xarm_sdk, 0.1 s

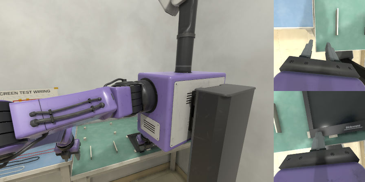R 291 22 26, 44 -8 -89, -19 -98 0, 0. L 361 400 76, 40 -16 -90, -37 -93 0, 44. Base. Camera -275 425 538, 82 -53 -21, -54 -84 1
right.set_servo_cartesian([290.8, 22.3, 26.2, 180.0, -26.6, -10.7])
right.set_gripper_position(0)
left.set_servo_cartesian([361.3, 400.0, 75.8, -179.8, -25.3, -22.1])
left.set_gripper_position(395)
base.move(0.0, 0.0, 0.0)

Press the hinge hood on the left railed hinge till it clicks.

right.set_servo_cartesian([290.9, 22.3, 18.1, 179.8, -26.4, -10.7])
left.set_servo_cartesian([362.2, 400.2, 75.2, -179.8, -25.2, -22.1])
base.move(-0.1, 0.0, 0.0)
